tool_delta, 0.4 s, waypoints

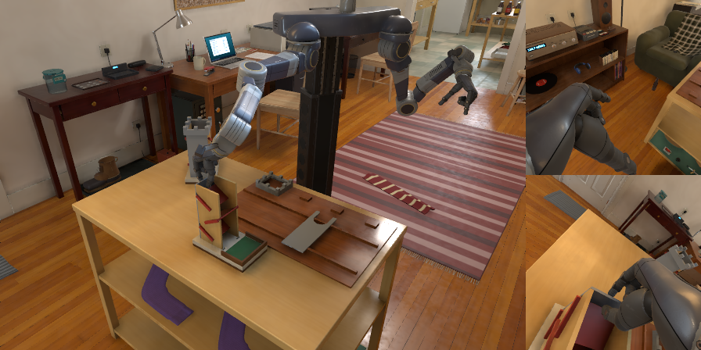R -179 619 1034, -5 100 2, -75 -5 66, 7, tips 16 31 124, 16 61 125, 7 44 67, -10 42 58, -22 40 53. L 746 536 1458, -51 82 -26, -45 0 89, 72, tips 15 13 123, 15 -105 124, 6 -44 74, -10 -40 66, -21 -39 60. Base. Camera 839, 0 50 87, 100 0 0

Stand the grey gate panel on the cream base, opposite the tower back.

R501500485500500500501t499500501i500502501m500499506r500499506l500499506 L500500500t500500500i500500500m500500500r500500500l500500500 B500500500
